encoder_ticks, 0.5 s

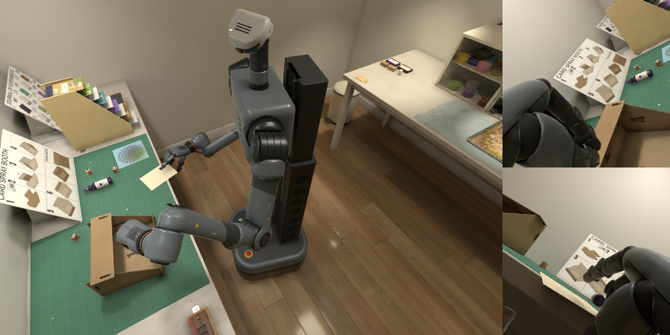R joints -26 15 -13 95 -39 31 47, 465 -169 792, 66 41 -62, 56 28 78, 70, tips 17 -13 122, 29 103 124, 6 44 75, -13 40 67. L joints 11 26 32 124 70 -99 -28, 503 346 1063, 26 -22 -94, -70 62 -34, 0, tips 16 -41 123, 24 -52 125, 6 -51 124, -13 -51 121. Torso joints 669. Base. Camera 243 776 1786, -13 -65 -75, -97 22 -2
1757,2222,1898,3126,1605,2395,2585,70,17,-13,122,29,103,124,6,44,75,-13,40,67,2177,2346,2412,3462,2848,927,1732,0,16,-41,123,24,-52,125,6,-51,124,-13,-51,121,669,0,0,2048

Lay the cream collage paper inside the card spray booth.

1763,2172,1905,3093,1711,2485,2507,71,17,-13,122,29,105,124,6,44,75,-13,40,67,2177,2346,2412,3462,2848,927,1732,0,16,-44,122,24,-49,124,6,-50,124,-14,-52,121,669,0,0,2048
